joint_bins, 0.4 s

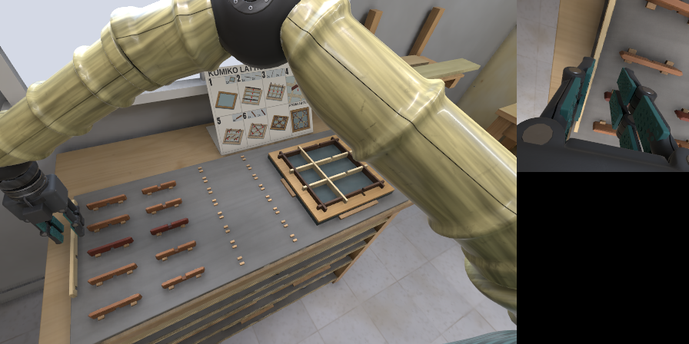R joints 118 -16 45 72 -39 -58 68, 739 303 89, -1 -1 -100, -13 -99 1, 31. Torso joints 650. Base. Camera 268 131 621, 54 -43 -72, -55 -83 8

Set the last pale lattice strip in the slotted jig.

125 124 128 121 129 125 128 69 128 128 128 128
